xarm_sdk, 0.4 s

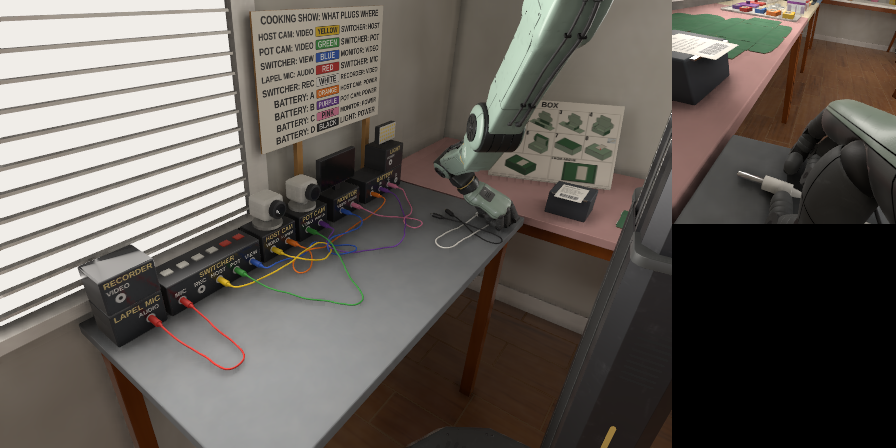R 211 -530 0, -9 -46 -88, -98 20 0, 10, tips 22 36 129, 23 78 130, 8 52 89, -14 48 79. Base. Camera 24 727 635, 46 -75 -48, -85 -53 1
arm.set_servo_cartesian([211.2, -530.3, -0.5, -179.9, -28.0, -101.6])
arm.set_gripper_position(75)
arm.move_thumb(22.0, 35.8, 128.6)
arm.move_index(23.3, 77.7, 130.0)
arm.move_middle(8.2, 52.4, 89.1)
arm.move_ring(-13.7, 48.2, 79.4)
base.move(0.0, 0.0, 0.0)

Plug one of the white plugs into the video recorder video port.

arm.set_servo_cartesian([211.6, -530.7, -2.9, -179.9, -28.0, -101.5])
arm.set_gripper_position(78)
arm.move_thumb(21.4, 35.3, 128.4)
arm.move_index(23.2, 78.1, 130.1)
arm.move_middle(8.2, 52.4, 89.3)
arm.move_ring(-13.7, 48.2, 79.5)
base.move(0.2, 0.0, 0.0)
